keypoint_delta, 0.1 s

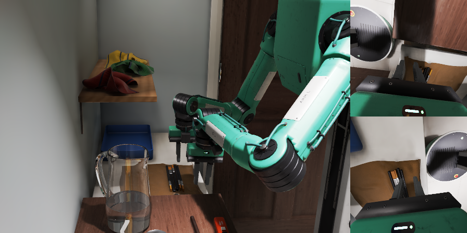R 45 566 1310, 0 100 0, 99 0 10, 26. L 99 563 1125, -6 100 -1, -99 -6 -11, 26. Base. Camera 618, 1 30 96, 100 -2 0

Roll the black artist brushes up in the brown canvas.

R516501524501500501501500501 L496502502509503501509499501 B500500500
